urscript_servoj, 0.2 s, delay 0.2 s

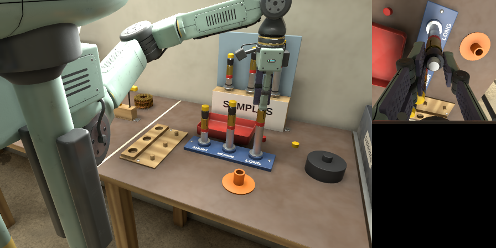R joints -16 105 72 96 72 105 167, 630 -275 956, 0 0 -100, -95 -31 0, 22. Torso joints 572. Base. Camera -61 -374 1236, 80 38 -47, 43 -90 -1
servoj([-0.2848, 1.8373, 1.2596, 1.6827, 1.2596, 1.8391, 2.9102])
rq_move(209)
set_torso([0.572])
set_base([0.000, 0.000, 0.0000])

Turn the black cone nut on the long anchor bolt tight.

servoj([-0.2850, 1.8444, 1.2665, 1.6815, 1.2556, 1.8325, 2.8455])
rq_move(176)
set_base([0.000, 0.000, -0.0002])
